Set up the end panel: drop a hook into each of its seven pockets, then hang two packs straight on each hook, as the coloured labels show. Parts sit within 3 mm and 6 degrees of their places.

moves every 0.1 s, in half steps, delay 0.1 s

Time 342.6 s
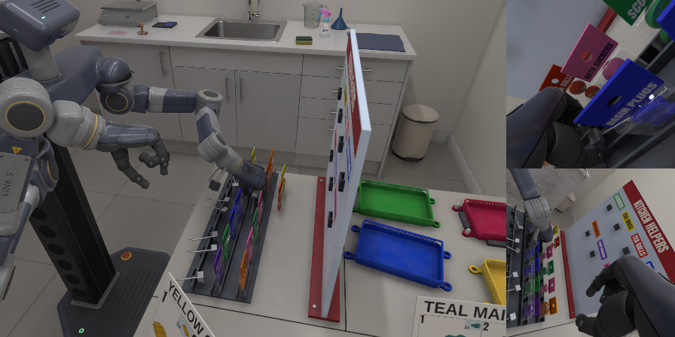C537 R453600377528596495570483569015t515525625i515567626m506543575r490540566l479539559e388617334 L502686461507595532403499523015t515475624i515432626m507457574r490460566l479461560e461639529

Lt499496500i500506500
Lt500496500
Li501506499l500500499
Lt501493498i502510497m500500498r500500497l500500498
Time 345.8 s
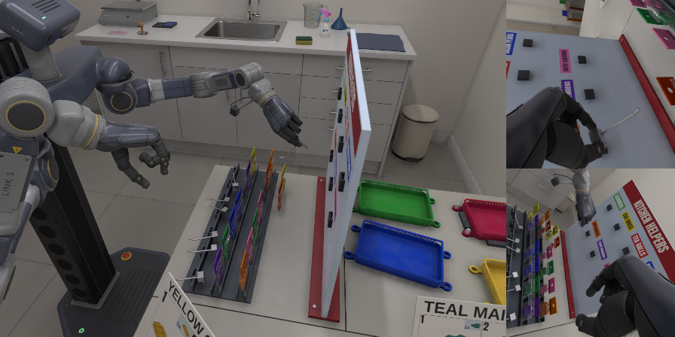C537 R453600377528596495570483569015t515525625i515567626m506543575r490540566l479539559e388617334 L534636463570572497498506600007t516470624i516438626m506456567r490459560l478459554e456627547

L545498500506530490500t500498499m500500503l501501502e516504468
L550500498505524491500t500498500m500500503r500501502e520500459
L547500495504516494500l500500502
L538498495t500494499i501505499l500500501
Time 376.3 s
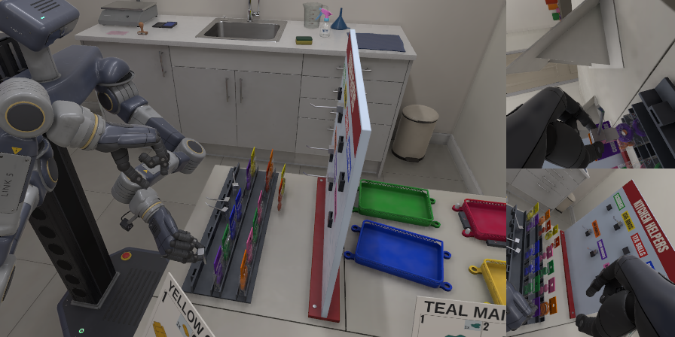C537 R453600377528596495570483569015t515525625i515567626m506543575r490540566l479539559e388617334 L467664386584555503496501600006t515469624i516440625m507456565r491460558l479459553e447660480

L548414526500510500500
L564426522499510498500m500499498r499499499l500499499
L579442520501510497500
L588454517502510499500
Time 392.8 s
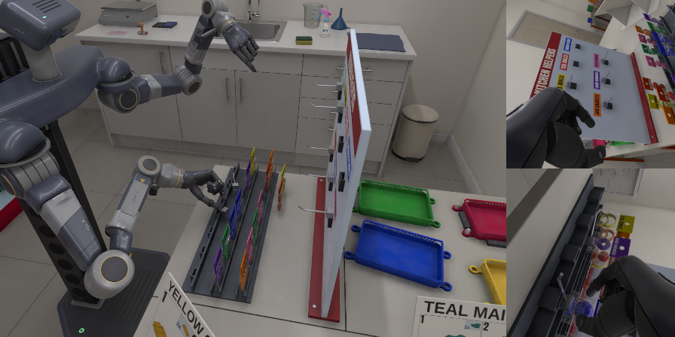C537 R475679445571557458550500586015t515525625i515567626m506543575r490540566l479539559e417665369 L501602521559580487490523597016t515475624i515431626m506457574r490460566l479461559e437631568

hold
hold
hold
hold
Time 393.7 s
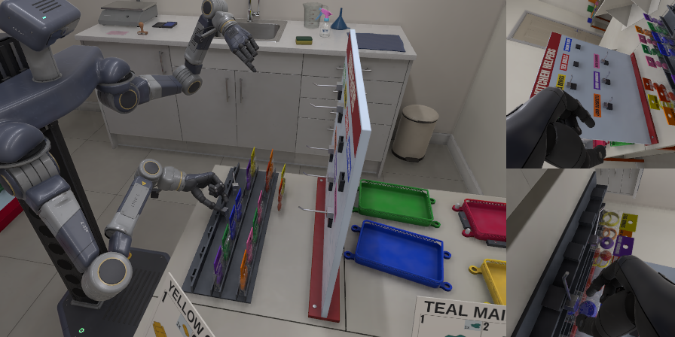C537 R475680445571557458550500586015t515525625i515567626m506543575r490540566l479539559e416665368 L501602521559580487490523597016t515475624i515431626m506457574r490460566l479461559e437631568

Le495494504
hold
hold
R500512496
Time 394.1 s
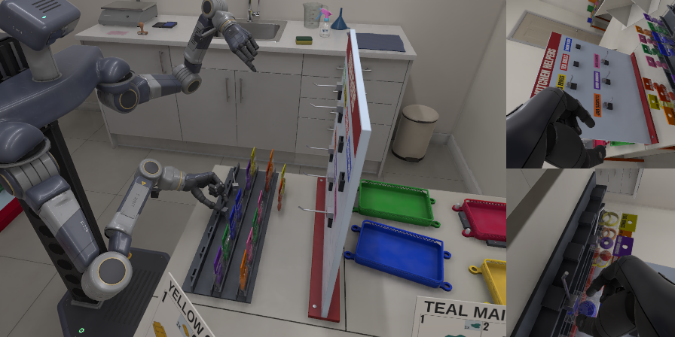C537 R475680445571557458550500586015t515525625i515567626m506543575r490540566l479539559e416665368 L501601521559580488490523597016t515475624i515431626m506457574r490460566l479461559e437630568

R504522494500502500500
R505524493
R505520496
hold
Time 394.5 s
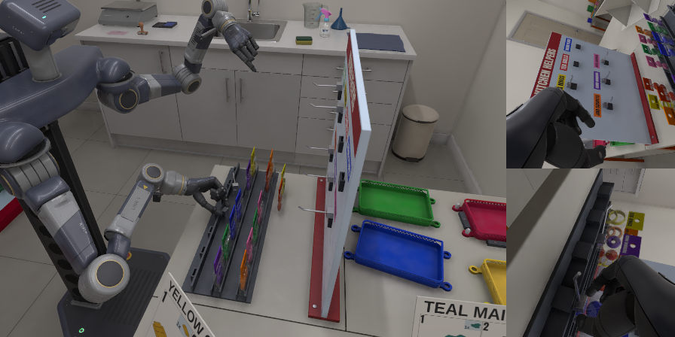C537 R477685444571557458551500586015t515525625i515567626m506543575r490540566l479539559e414666367 L501601521559580487490523597016t515475624i515431626m506457574r490460566l479461559e437630568

R499502498
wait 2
Rt500507500i500494500
hold
Rt500507500i500494500
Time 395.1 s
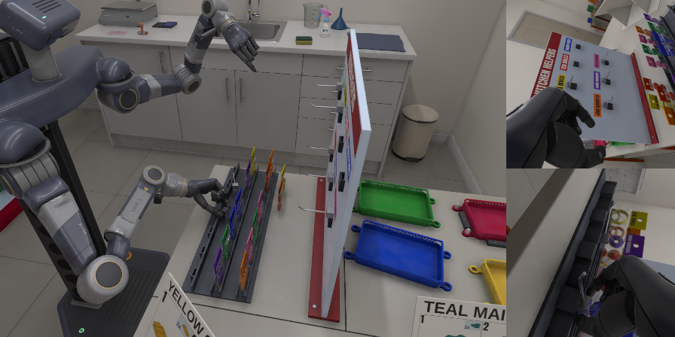C537 R477686444571557458551500586014t515526625i515567626m506543575r490540566l479539559e414666367 L501601521559580487490523597016t515475624i515431626m506457574r490460566l479461559e437630568

Rt500503499i500496499
Rt501509497i501490497m500500498r500500499l500500499
Rt502514495i503485495m500500497r500500497l501500497
R497490499t502517494i503484494m500500497
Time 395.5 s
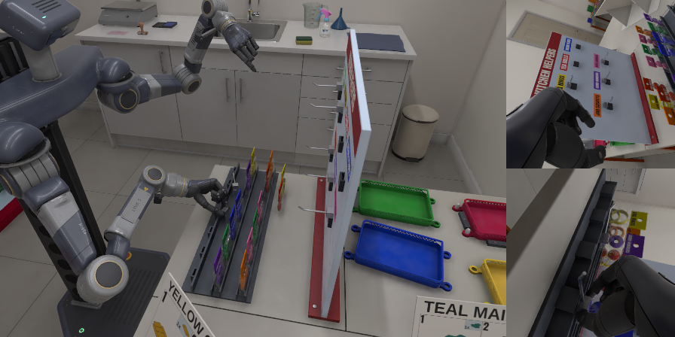C537 R477686444571557458551500586007t515531624i515562626m506543574r490540566l478539559e414666367 L501601521559580487490523597016t515475624i515431626m506457574r490460566l479461559e437630568

R497472499i503484494m500500497r500500497l501501497
R498454496i502483494m500500497r500500497l501501498
R498440492m500500497l501501498
R499428480500496500500m500500497r500500497l500500498e515466481
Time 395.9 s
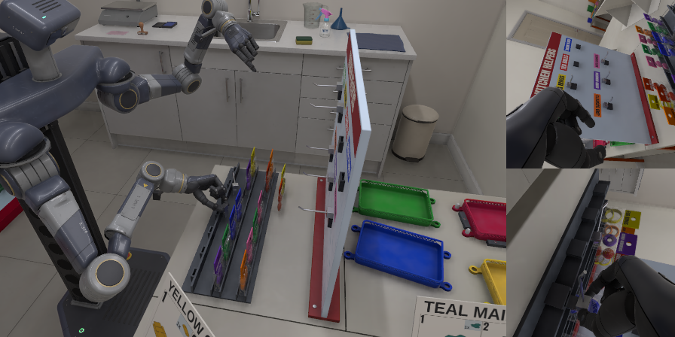C537 R477680443571557458551500586005t515532624i516561625m506544570r490540562l479540556e415665367 L501601521559580487490523597016t515475624i515431626m506457574r490460566l479461559e437630568

R500418460499492498500e504454458
R502412444499490498500m500500497r500501497l500500498e491448444
R502408439500490500500e483446442
R508408438499490498500m500500497r500501498l500501498e477444444 L496498497
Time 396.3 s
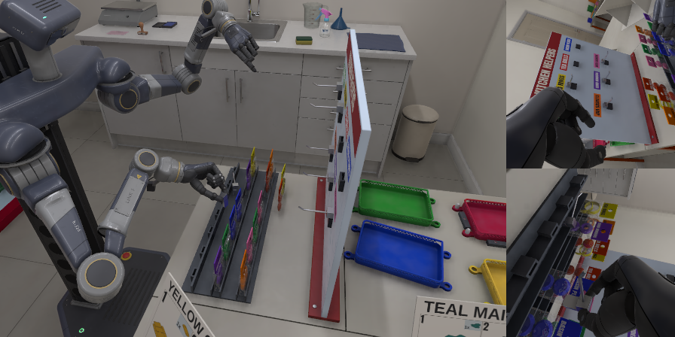C537 R477663436573556461547500588006t515532624i515561625m506544567r490540559l479540553e416656360 L501601521559580487490523597016t515475624i515431626m506457574r490460566l479461559e437630568

R517410438499490498500e475442448
R527414440500490500500m500501498r500501499l500501499e475444454
R537418440500492500500e476450460
R546424440499492498500e482454471
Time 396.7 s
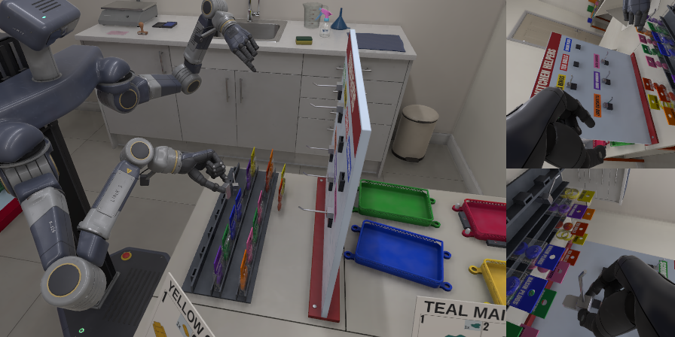C537 R482644423576555467540500592006t515532624i515561625m506544564r490541557l478541551e411643348 L501601521559580487490523597016t515475624i515431626m506457574r490460566l479461559e437630568

R554428442499492498500m500500499r499501499e491458482
R559428442502492499500e496462487
R559430442502492499500
R559430442499494498500
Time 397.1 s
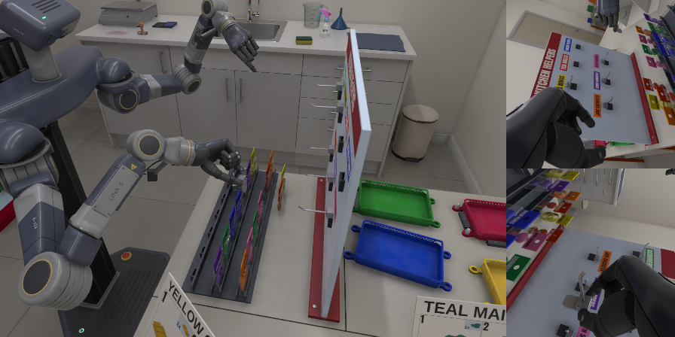C537 R494627411579555471534500594006t515532624i515561625m506545563r490542556l478541551e409633344 L501601521559580487490523597016t515475624i515431626m506457574r490460566l479461559e437630568

R560430444499494498500
R560430444499492498500
R559430442499492498500
R559430442499492498500
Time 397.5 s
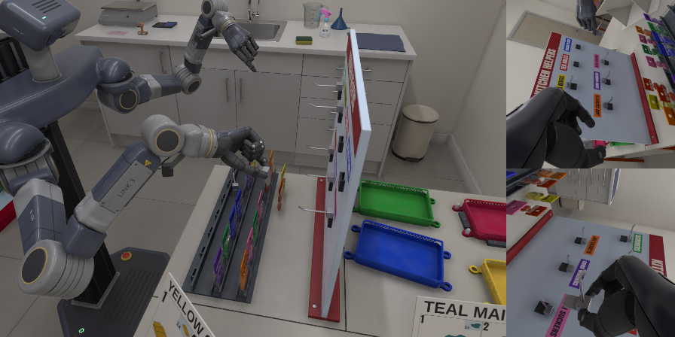C537 R507612398580555476529500596006t515532624i515561625m506545563r490542556l478541551e412626345 L501601521559580487490523597016t515475624i515431626m506457574r490460566l479461559e437630568

R559430442499494498500
R559432442499494498500e535444530
R560434444499494498500
R559444451499494498500
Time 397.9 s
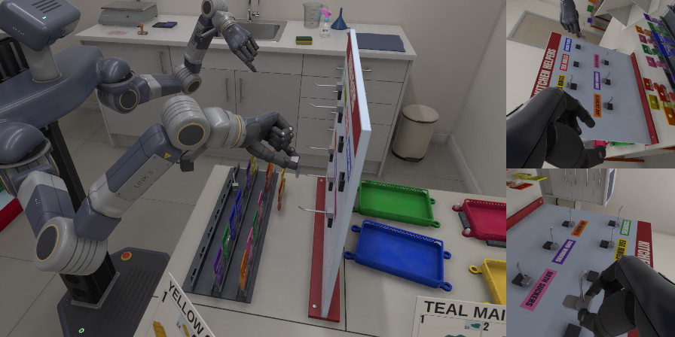C537 R521597386582554480523500597006t515532624i515561625m506545563r490542556l478541551e420615350 L501601521559580488490523597016t515475624i515431626m506457574r490460566l479461559e437630568

R556464464
R548482475499500498500
R539494483
R524498490
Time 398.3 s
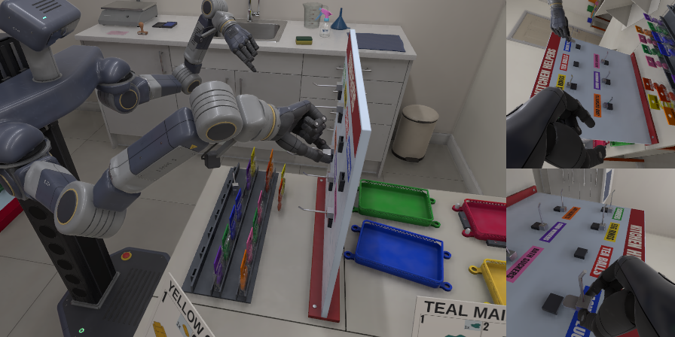C537 R534589378583554483520500598006t515532624i515561625m506545563r490542556l478541551e428604360 L501601521559580488490523597016t515475624i515431626m506457574r490460566l479461559e437630568

hold
R499500498
hold
R497500499
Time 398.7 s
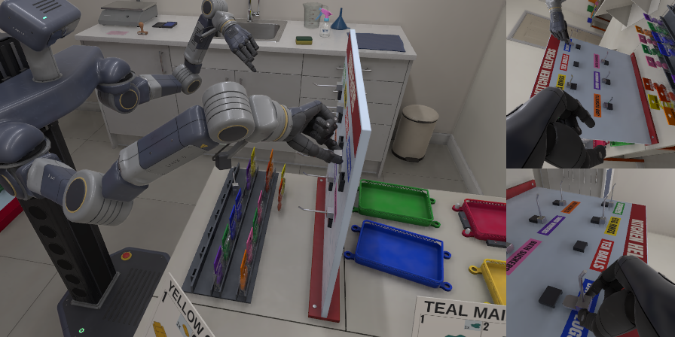C537 R537588377583553482520501598006t515532624i515561625m506545563r490542556l478541551e430602364 L501601521559580487490523597016t515475624i515431626m506457574r490460566l479461559e437630569

R501502497502498499500t500513496i502486495l500501500
R509508496501496497500t500511497i502488496
R511514495501494497500t500509498i502490497
R505516497t501508498i502491497
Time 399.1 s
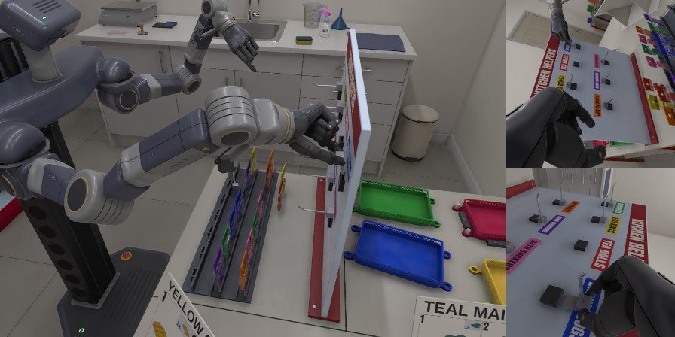C537 R538589377583553484520500598006t515532624i515561625m506545563r490543556l478542551e430603365 L501601521559580487490523597016t515475624i515431626m506457574r490460566l479461559e437630569

R500518500501498502500t501507499i501492498
R501522497501500506500t500506499i500493498m500500501l501499500
R501522497502500508500i500494498m500500502r500500501l501499501
R504522498503500510500t500504499i501494498r500500502l501499502
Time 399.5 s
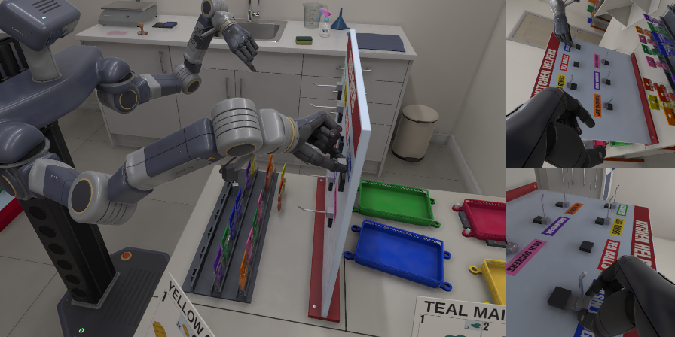C537 R539593377583554486517499599007t515531624i515562625m506545563r490543556l478542551e431604366 L500601521559580487490523597016t515475624i515431626m506457574r490460566l479461559e437630568

R504518498502500508500t500503499i501495499m500500503r500499503
Rt500502500i501495499m500499503r500499503l501499503
R501510497501500502500t500504499i501493498m500499503
Ri501492498m500500501l500500501
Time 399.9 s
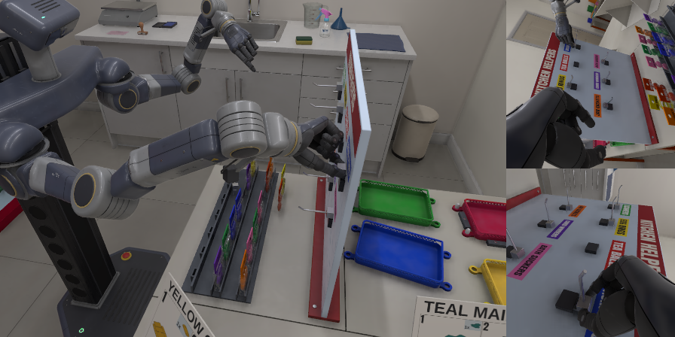C537 R540596377580558486517499598007t515532624i515563626m507544566r490542559l479541553e432603367 L500601521559580487490523597016t515475624i515431626m506457574r490460566l479461559e437630568

Ri501494498
R501504497t500502500i501497500
Rt500500501i501500500
Rt500498500i500501500
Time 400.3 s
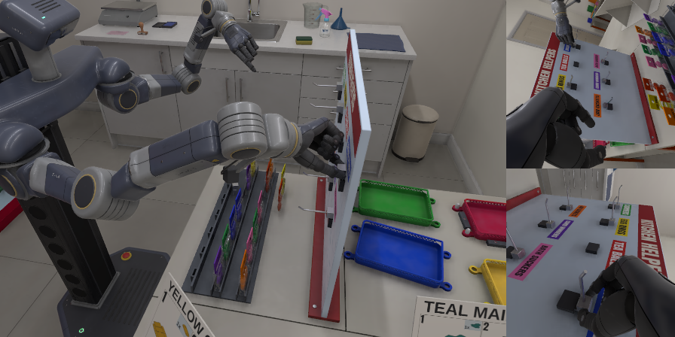C537 R540596377580558486517499598007t515532624i516563626m507544567r490541560l478541554e432603367 L500601521559580487490523597016t515475624i515431626m506457574r490460566l479461559e437630568

Rt500496500i500502500
Rt499495500i499503500
Rt499494500i499504499
Rt498494501
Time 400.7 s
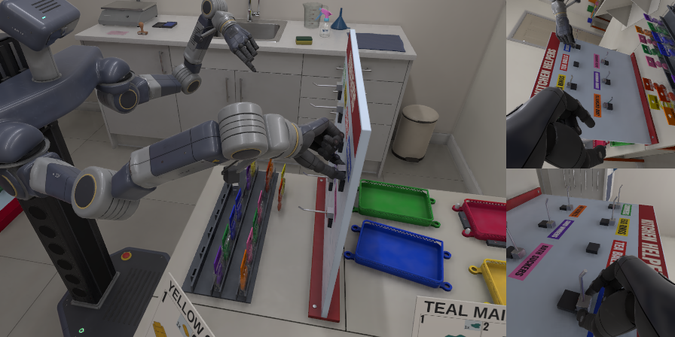C537 R540597377580558487517499598009t516531624i516565626m507544567r490541560l478541554e432603367 L501601521559580487490523597016t515475624i515431626m506457574r490460566l479461559e437630568

Rt498493501i500502500
Rt498493501
hold
R492496497t497493501
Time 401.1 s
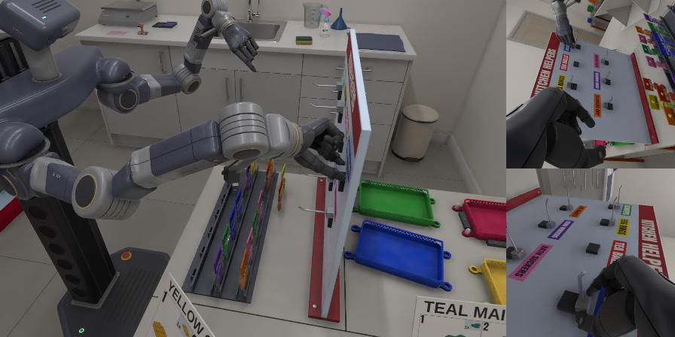C537 R540597377580558487517499599013t517528624i515569626m507544567r490541560l478541554e432603367 L500601521559580487490523597016t515475624i515431626m506457574r490460566l479461559e437630568

R478484500
R453476505e477512462
R426476512t500502500m500499503r500500502l500500502e460524440
R410488521500502500500t501503500m500498504
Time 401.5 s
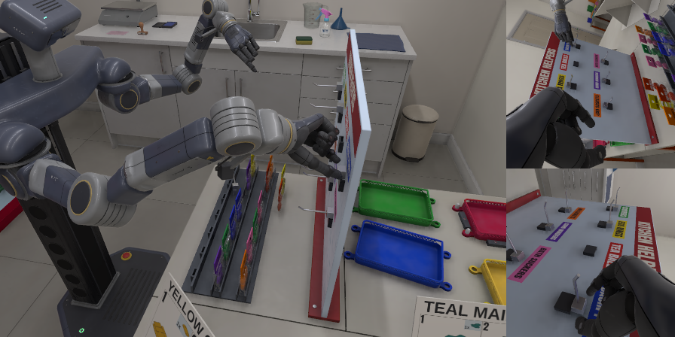C537 R536594378580558486517499598020t514522625i515569626m507544567r490541560l478541554e430605363 L501602521559580487490523597016t515475624i515431626m506457574r490460566l479461559e437630568

R404502536500506500500t501503500r500500503
R416524552501512502500m500500502l500500502
R440548569501520502500m500500502r500500502e466534467
R458562583501526502500r500500502e477520480
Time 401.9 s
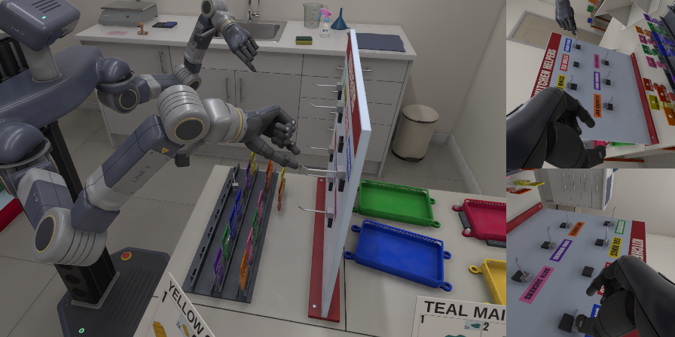C537 R517595385579558482523499597016t515525625i515569626m507542571r490541563l478541557e419613350 L500601521559580487490523597016t515475624i515431626m506457574r490460566l479461559e437630568

R464566586501528502500m500500502
R464566586503530501500r500499501l501499501
R466566585502530499500m500501501r500499501
R466566585500530500500
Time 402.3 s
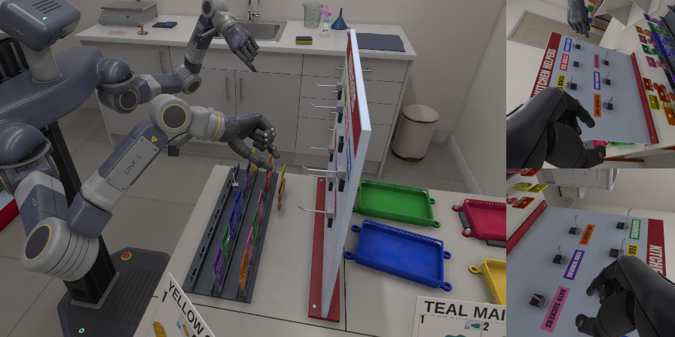C537 R509607400574559468540500592016t515525625i515569626m507542573r490541565l478540558e416616347 L501601521559580487490523597016t515475624i515431626m506457574r490460566l479461559e437630568

R467568583501530502500m499501501l501499501
R467566583503530501500
R467566583503530501500
R467566583500530500500
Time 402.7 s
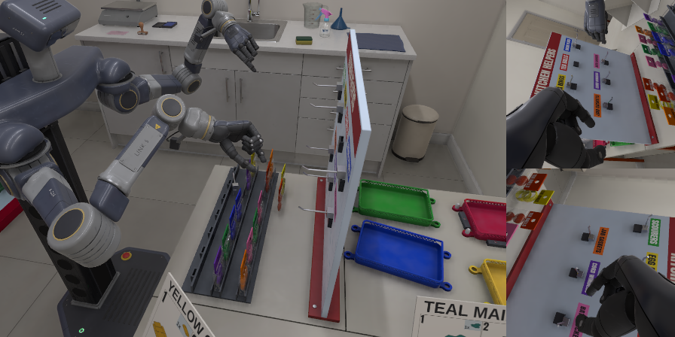C537 R501624420564559451562499579016t515525625i515569626m506543574r490540566l479539559e425615356 L501601521559580487490523597016t515475624i515431626m506457574r490460566l479461559e437630568

R466566581500530500500
R466566581502530499500e556508602
R467566583503530501500e549512610
R467566583501530502500
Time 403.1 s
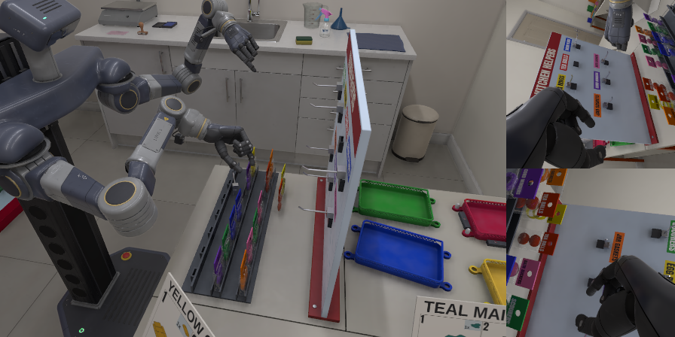C537 R494639438551559438578499563016t515525625i515569626m506543574r490540566l479539560e439616376 L501601521559580487490523597016t515475624i515431626m506457574r490460566l479461559e437630568

R468566580501530502500
R470568581500528500500
R473568582500528500500
R479570581500530500500
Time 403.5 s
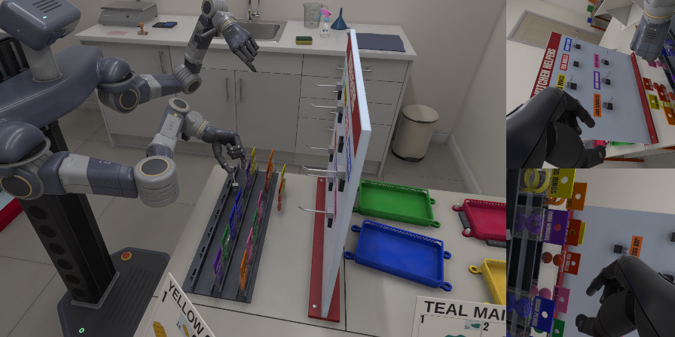C537 R487652453537560429589499546016t515525625i515569626m506543574r490540566l479539560e445623403 L501601521559580487490523597016t515475624i515431626m506457574r490460566l479461559e437630568

R489572583501532502500e477536627
R500572573501530502500e467532616
R508570558502524499500e463528602
R508560534502516499500
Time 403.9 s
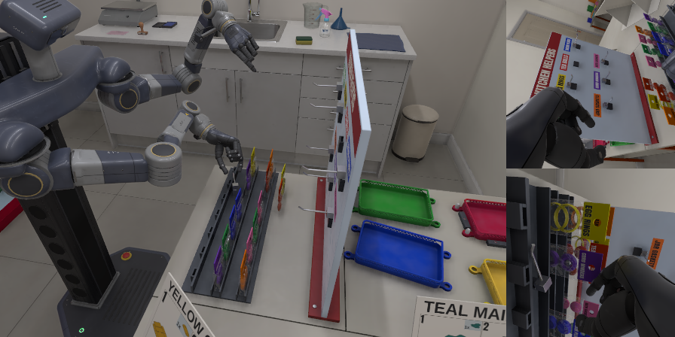C537 R484670473517560422598501521016t515525625i515569626m506543574r490540566l479539560e441631430 L501601521559580487490523597016t515475624i515431626m506457574r490460566l479461559e437630568

R505544506
R503526492
R500510491502500499500
hold
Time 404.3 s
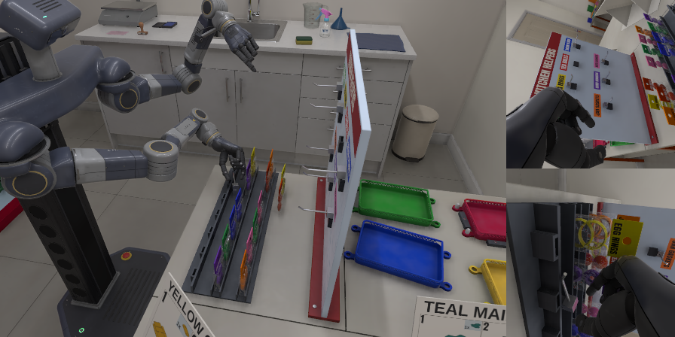C537 R485680477511560421599500514016t515525625i515569626m506543574r490540566l479539560e437635438 L501601521559580487490523597016t515475624i515431626m506457574r490460566l479461559e437630568

hold
hold
Re497510499
R497498499e493526503
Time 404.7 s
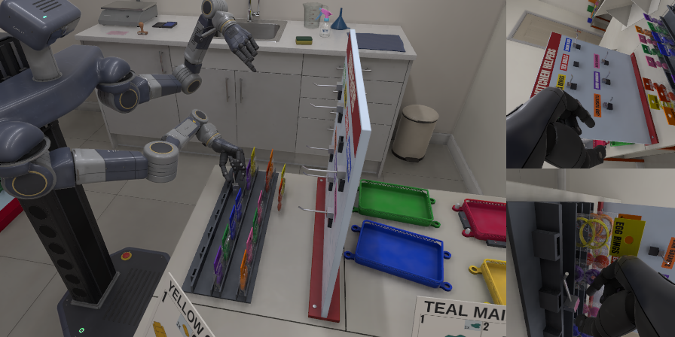C537 R485680477511560421599500514016t515525625i515569626m506543574r490540566l479539560e437636438 L501601521559580487490523597016t515475624i515431626m506457574r490460566l479461559e437630568

Re487540502
Re484544503
Re482542504
Re481540507
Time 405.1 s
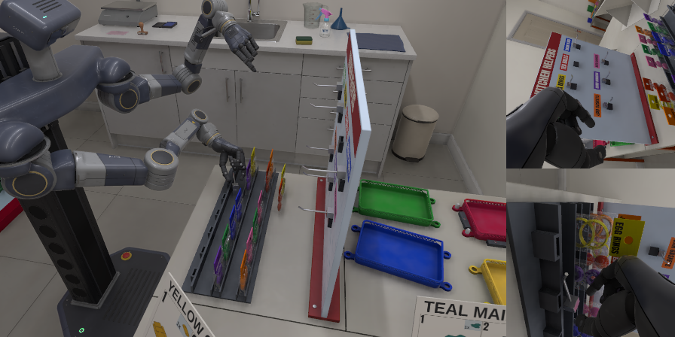C537 R485680477511561421599500514016t515525625i515569626m506543574r490540566l479539560e435643437 L501601521559580487490523597016t515475624i515431626m506457574r490460566l479461559e437630568

Re478538509
Re477536511
Re475534512
Re473532513
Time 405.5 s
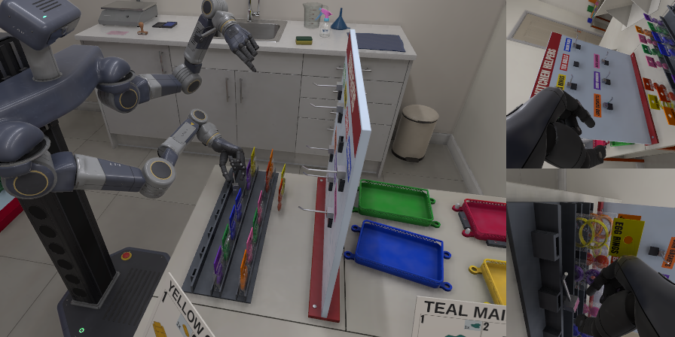C537 R485680477511561421599500514016t515525625i515569626m506543574r490540566l479539560e430651439 L501601521559580487490523597016t515475624i515431626m506457574r490460566l479461559e437630568

Re472530516
Re470528517
Re476520514
hold
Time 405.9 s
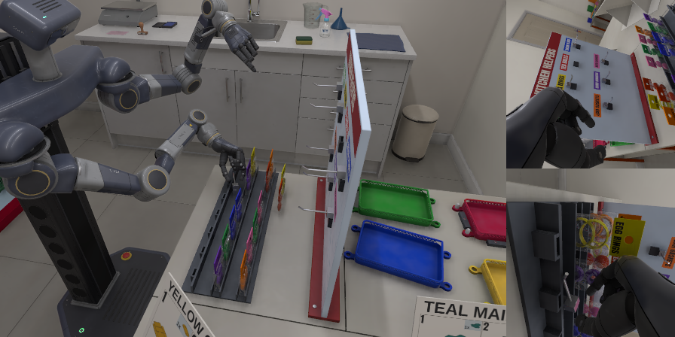C537 R485680477511560421599500514016t515525625i515569626m506543574r490540566l479539560e424658442 L501601521559580487490523597016t515475624i515431626m506457574r490460566l479461559e437630568

hold
hold
R499510494497500499500
R499520489496500500500
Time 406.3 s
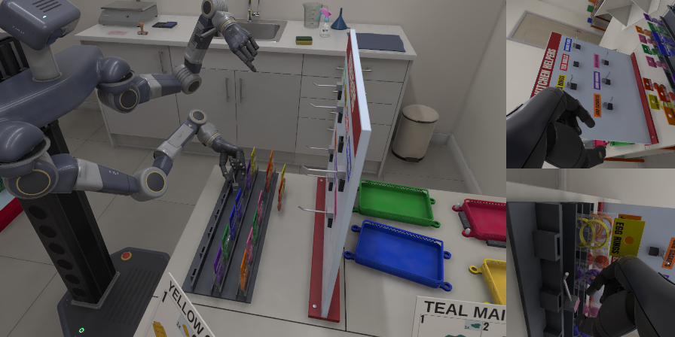C537 R485680477511560421599500514016t515525625i515569626m506543574r490540566l479539560e423660443 L501601521559580487490523597016t515475624i515431626m506457574r490460566l479461559e437630568

R501522488
R500518491
R497510495
hold
